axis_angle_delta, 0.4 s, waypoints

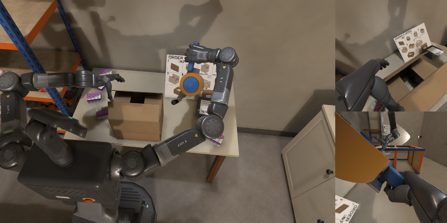R 559 -411 1320, 74 34 -58, -24 94 24, 0, tips 36 62 104, 20 35 72, 5 33 72, -9 29 69, -22 29 69. L 453 -55 1156, -4 -34 -94, -98 21 -3, 96, tips 15 22 117, 21 -116 118, 4 -117 119, -12 -117 116, -28 -114 94. Base. Camera -281 -374 2047, 57 4 -82, 8 -100 0

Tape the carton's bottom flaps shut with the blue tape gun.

right position: -0.2 0.2 0.0; rotation: 0.00 0.39 0.92 0.5; thumb: -0.1 0.3 -0.2; index: 0.0 0.7 -1.9; middle: -0.1 1.2 -1.5; ring: 0.0 1.0 -2.3; little: 0.0 1.0 -2.4
left position: -0.1 0.0 -0.4; thumb: 0.0 -0.3 0.1; index: 0.0 0.4 0.2; middle: 0.0 0.3 0.2; ring: 0.0 0.3 0.2; little: 0.0 0.2 0.2
base: 0.0 0.0 0.0
